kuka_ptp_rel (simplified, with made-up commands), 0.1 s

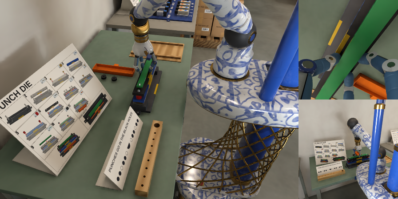R joints -51 43 -62 122 47 50 -40, 427 -4 940, -7 -5 -100, 100 -1 -7, 33, tips 0 -23 148, 21 14 146, -22 14 147. Torso joints 593. Base. Camera 233 854 1530, 15 -73 -66, -98 -20 0

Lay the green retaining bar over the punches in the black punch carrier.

GRIP(35.8)
SET_thumb({thumb_x 0.0, thumb_y -1.5, thumb_z 0.3})
SET_index({index_x 2.3, index_y 1.3, index_z 0.4})
SET_middle({middle_x -2.6, middle_y 1.1, middle_z 0.4})
